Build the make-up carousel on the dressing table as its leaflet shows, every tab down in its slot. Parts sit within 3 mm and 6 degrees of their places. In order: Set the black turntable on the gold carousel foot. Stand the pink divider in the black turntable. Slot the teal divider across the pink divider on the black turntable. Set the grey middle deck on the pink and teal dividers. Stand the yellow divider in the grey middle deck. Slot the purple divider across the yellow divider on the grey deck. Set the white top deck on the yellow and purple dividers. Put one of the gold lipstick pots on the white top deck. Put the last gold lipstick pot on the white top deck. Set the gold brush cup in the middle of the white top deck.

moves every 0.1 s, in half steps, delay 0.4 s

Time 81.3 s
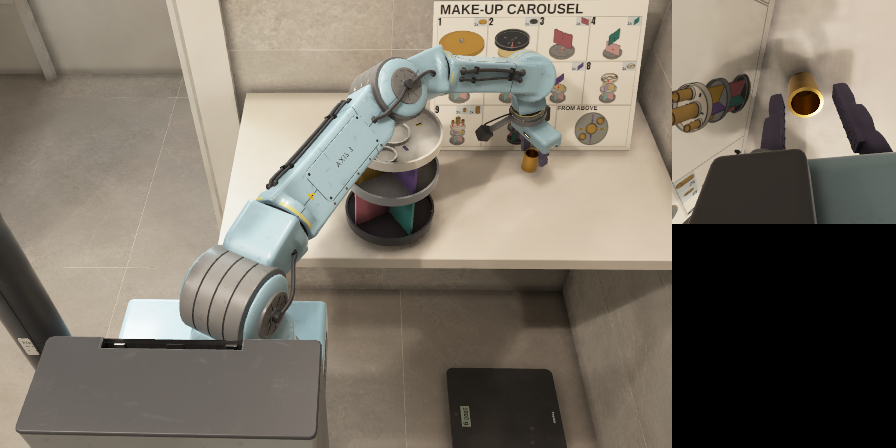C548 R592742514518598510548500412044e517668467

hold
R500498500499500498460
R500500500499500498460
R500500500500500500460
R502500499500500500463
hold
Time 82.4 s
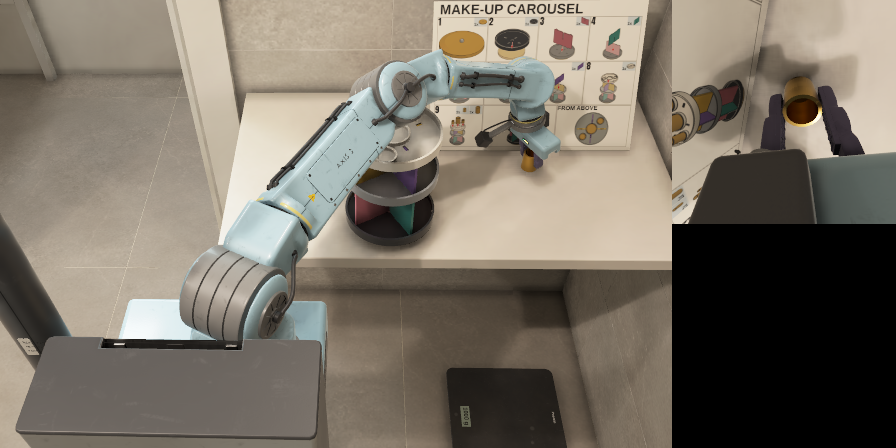C548 R592744514519598510548500412030e517669468

R485412491
R472404483e456420503
R460404476e446414502
R450412471e440410496
R444420465e436410490
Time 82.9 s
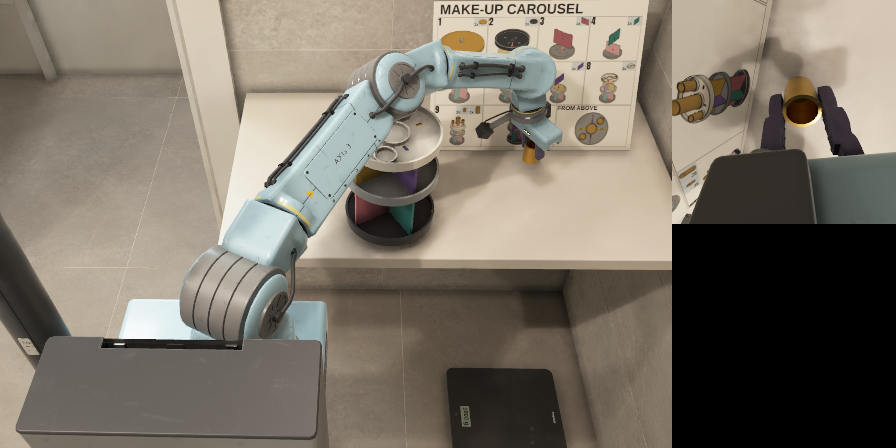C548 R592736514519598510548500412030e515663467

R436428461e431412486
R428432456e427414481
R424440454e427418474
R423446452e426422467
R422448451e426428465
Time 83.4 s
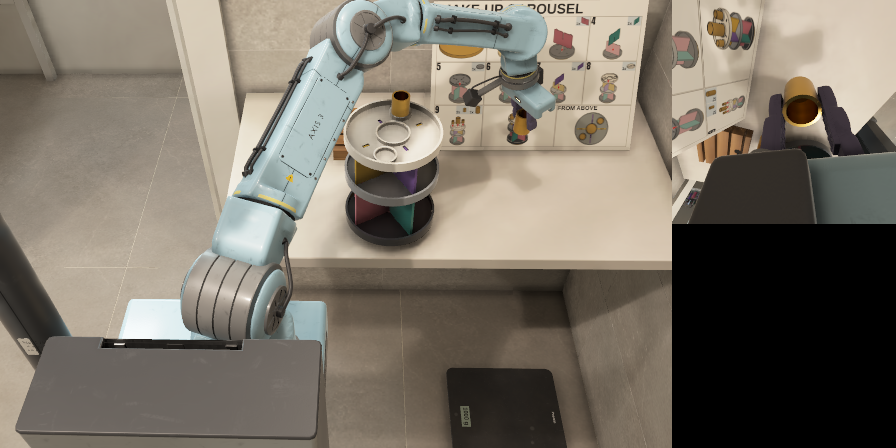C548 R579710506519598510548500412030e497635465

R420448452e426432457
R420450452e430436452
R420450452e430438445
R420450452e432440440
R420452452499500503500e434446436
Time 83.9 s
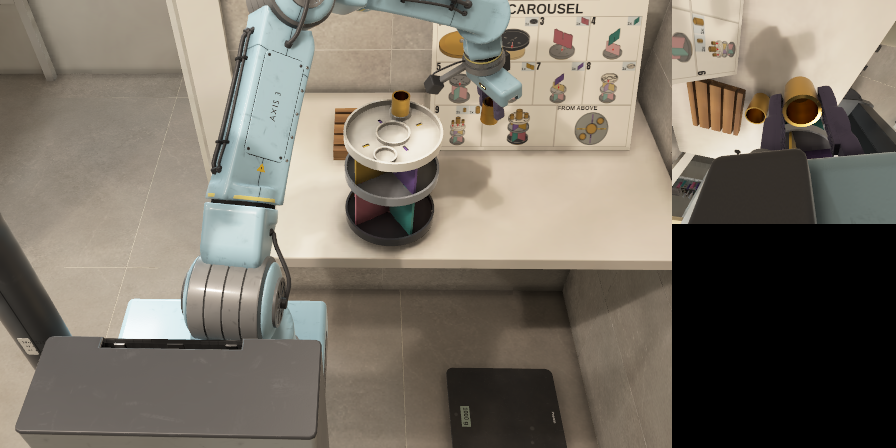C548 R561695495519598510548500412030e480617459

R419454450
R418458451
R418472451
R419490450e453462418
R435518459e476472434
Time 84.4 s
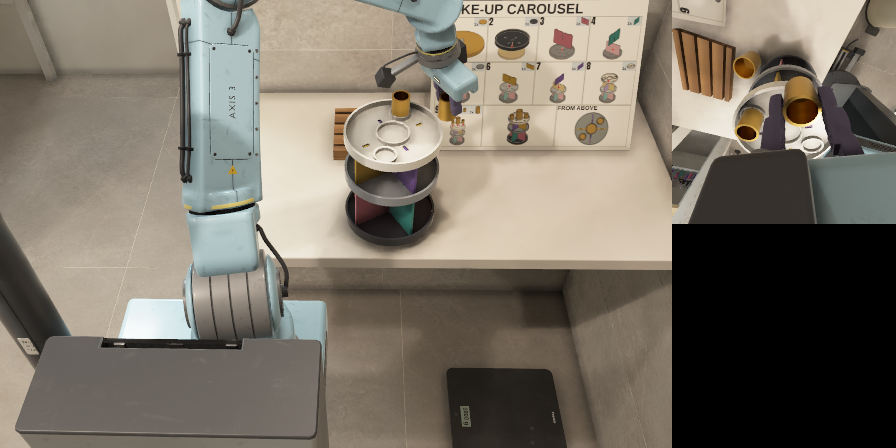C548 R539682481519598510548500412030e462601443

R452540471e488488467
R472548487e494500499
R487542494
R498526497
hold
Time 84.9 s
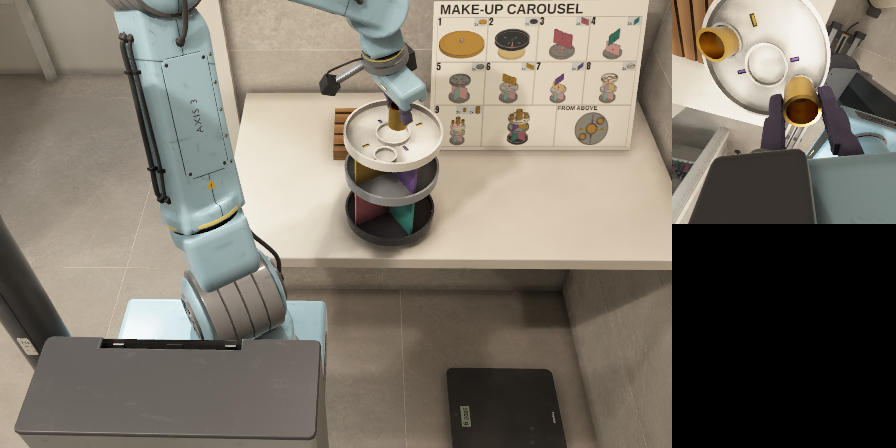C548 R518677468518598510548500412030e449590422

hold
hold
R499510503
R499520503499500498500
R501522502
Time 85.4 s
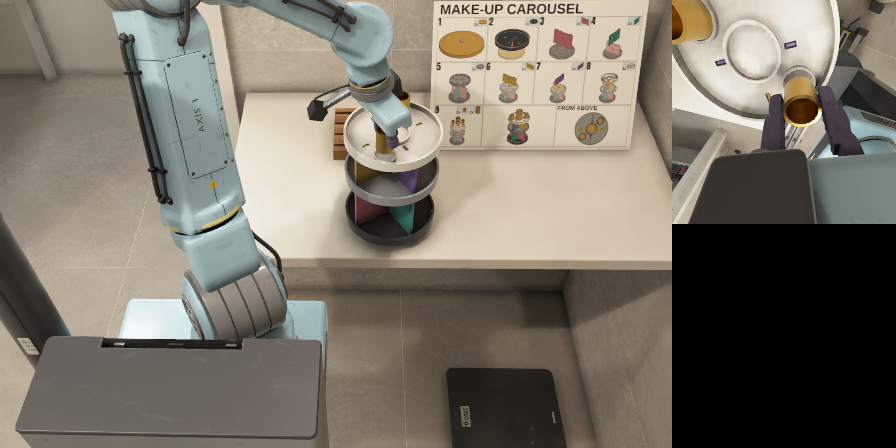C548 R515686466518598510548500412030e449590423

R500518500
R500514500
R500510500
R500506500
hold
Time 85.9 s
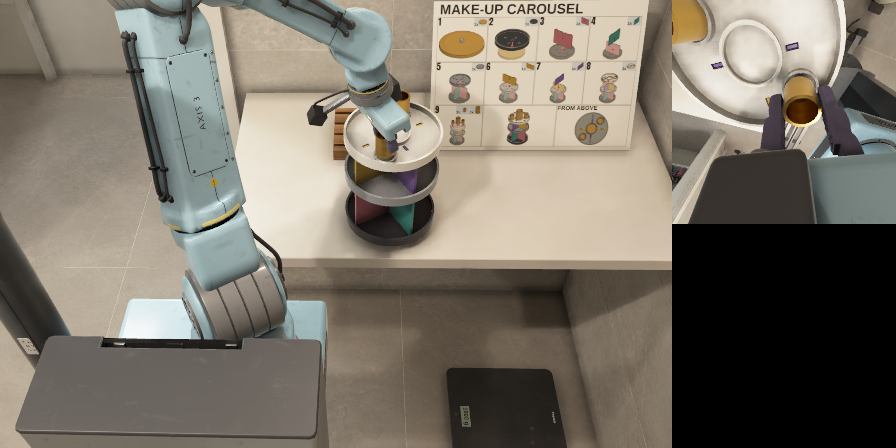C548 R515689467519598509548499412030e449591426

hold
R500502500500500500533
hold
hold
hold
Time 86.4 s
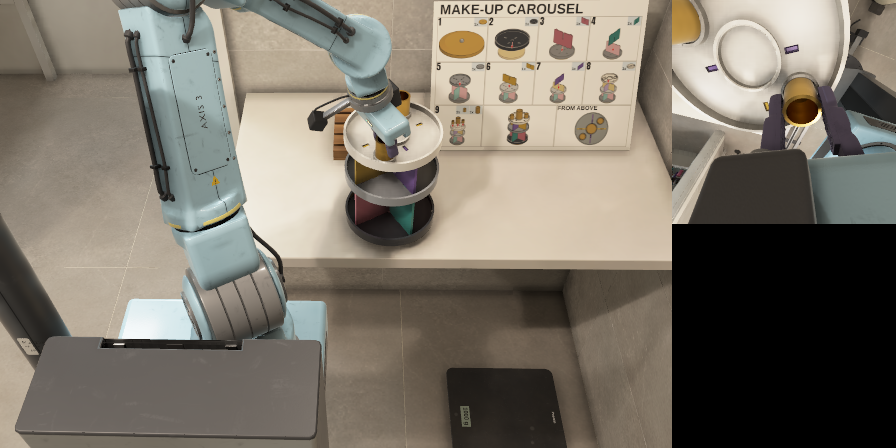C548 R515691467519598509548499412030e450592427

R500500500
hold
R500490500
R499472503
R500454507
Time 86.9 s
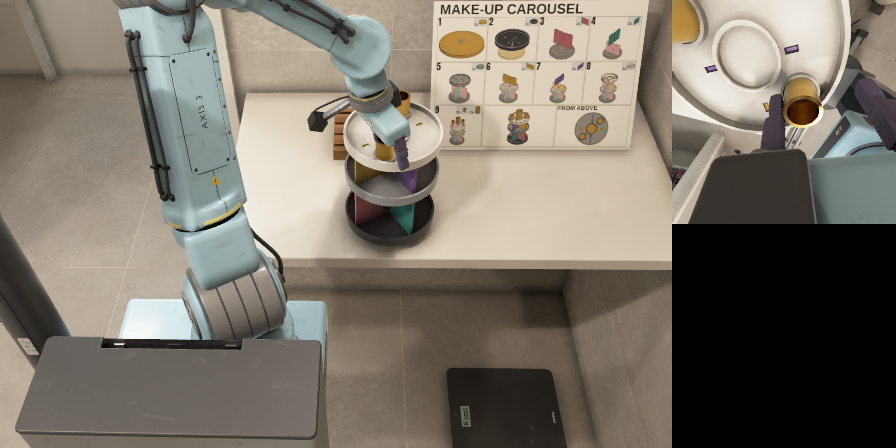C548 R515691467519598509548499412063e450592427

R501442516499498503500
R506440534496494508500
R512444562489488517500
R515452584485486524500
R517458594484484527500
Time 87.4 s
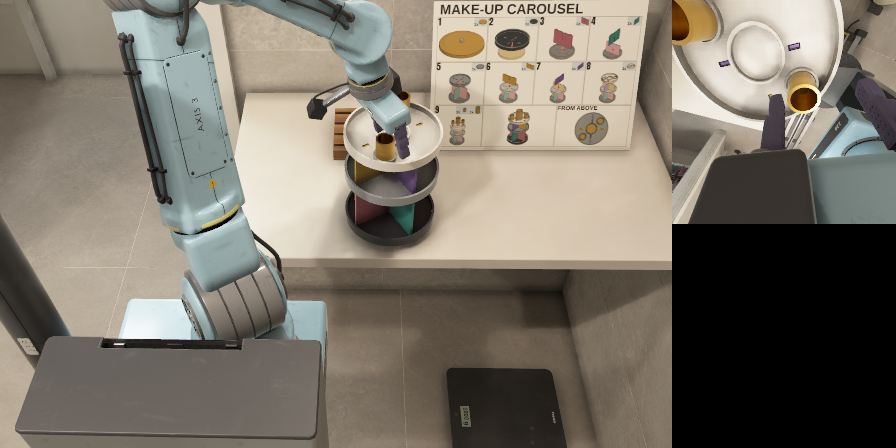C548 R515682468518598509548499412063e448590423

R517466594484484527500
R517478592483484525500e561562589
R516496586484484523500
R513526578483484521500
R510556563481484522500
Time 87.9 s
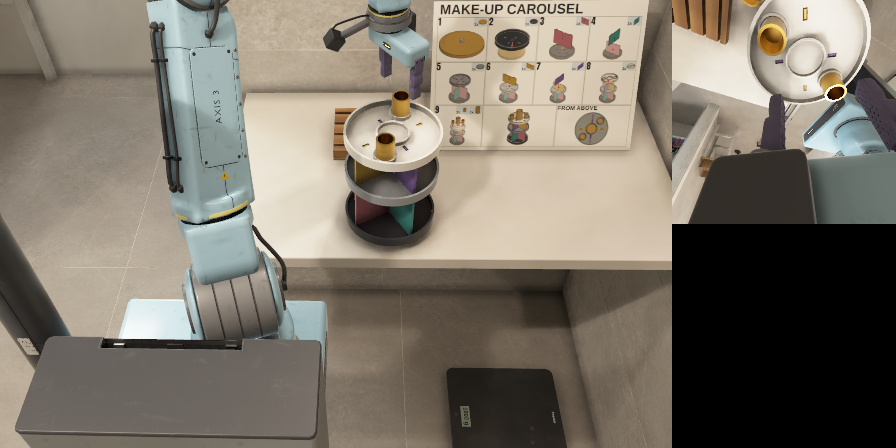C548 R518670487500600499558499419063e456595434

R506584546479484523500
R504600528479484523500
R500604512480484520500
R498606504482486517500
R498608501489492509500e511566538
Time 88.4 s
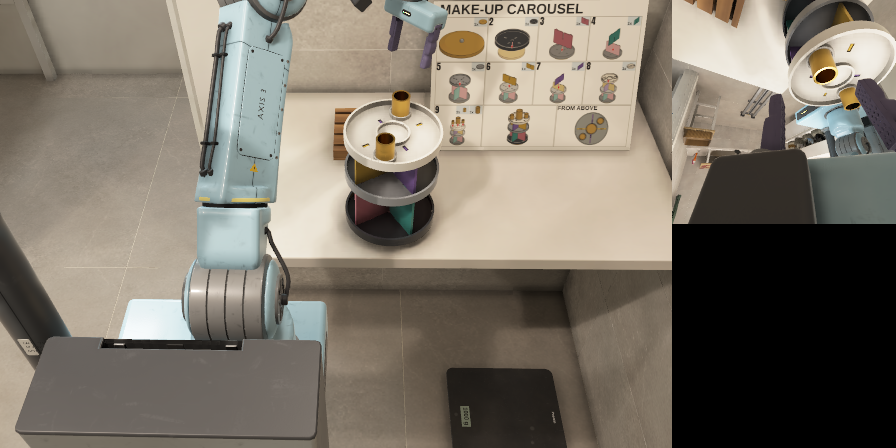C548 R521676507481596480570499428063e474614456

R500610500e499560534
R500606500500500500500e496552527
R500596500e500548522
R500572500e501538516
R500546500e499524510
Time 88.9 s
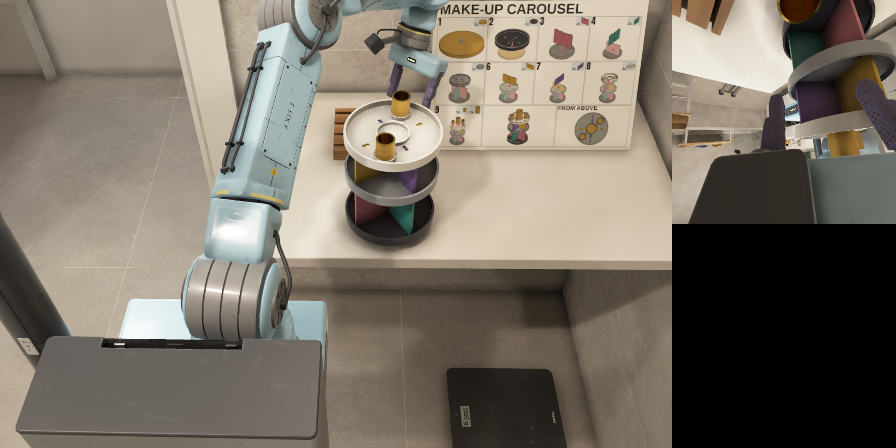C548 R522705510471588463578500437063e484635469

R500518500e499510506
R500504500
hold
hold
R501516497
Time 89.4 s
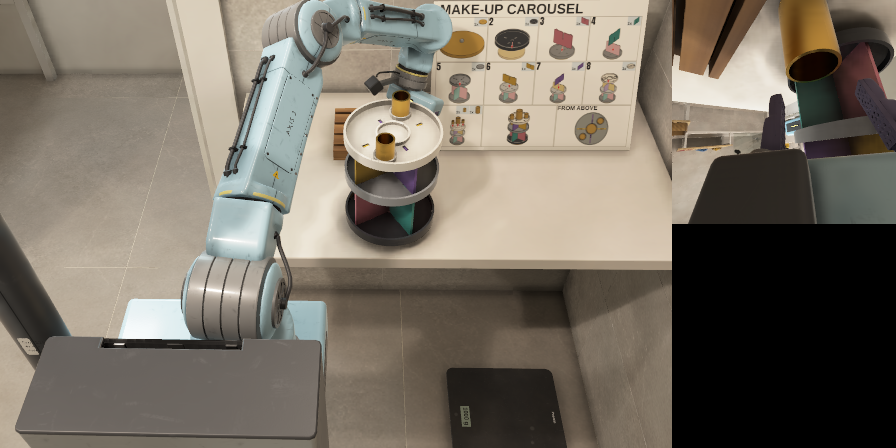C548 R521725510470588463577500437063e484646475

R501534494
R501546494
R501546497
R502536499
R503526498
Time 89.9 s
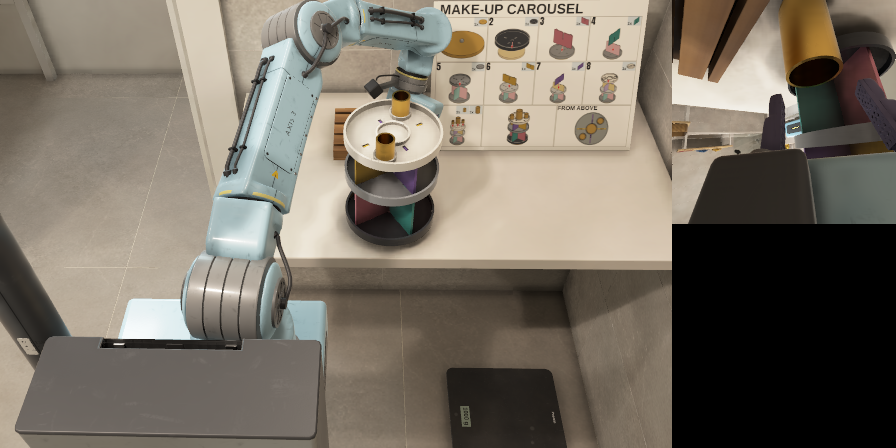C548 R522728509471588464577500437063e484648476

hold
hold
R500500500
hold
R500500500500500500460
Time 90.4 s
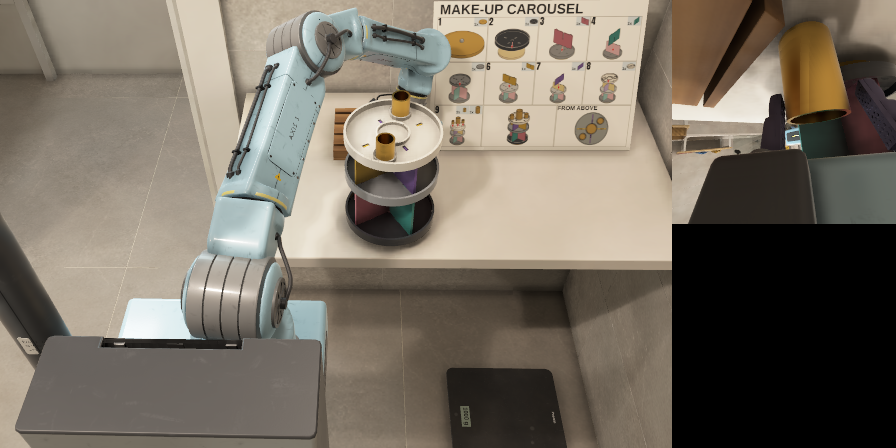C548 R522737508471588464577500437063e485653477

R500500500500500500460
R500500500500498500460
R500500500500498500460
R500500500500500500490
R500500500500500500490
R500498500500500500490
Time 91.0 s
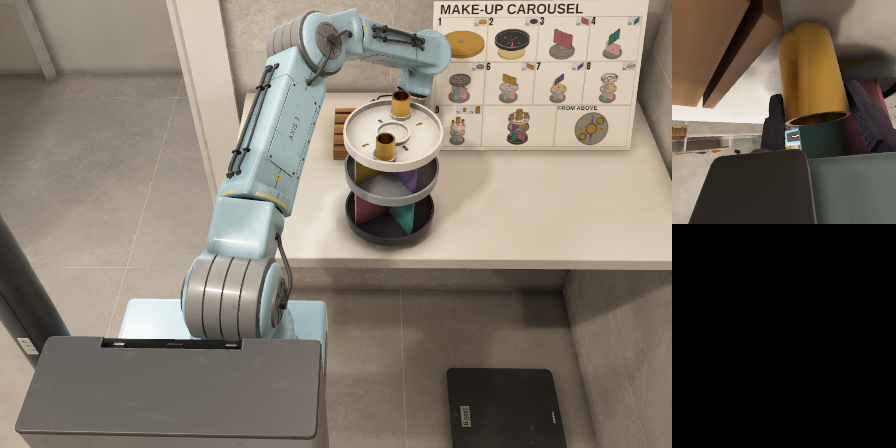C548 R522737508471588464577500437051e485653477

R500482500
R500460500
R500432500
R498412501e493452483
R500398500e493446478
R500396500e496446476
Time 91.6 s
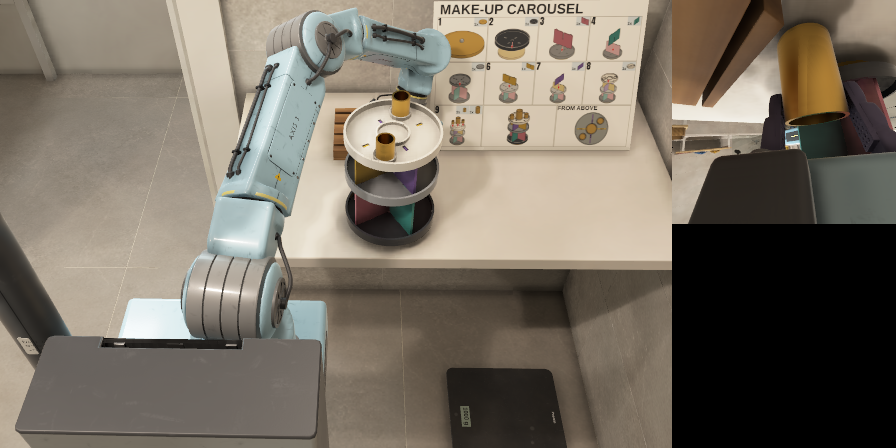C548 R522735508471588463578500437051e485652477

R500396500e501448476
R499398498e502454474
R499394498
R499396498
R497396499
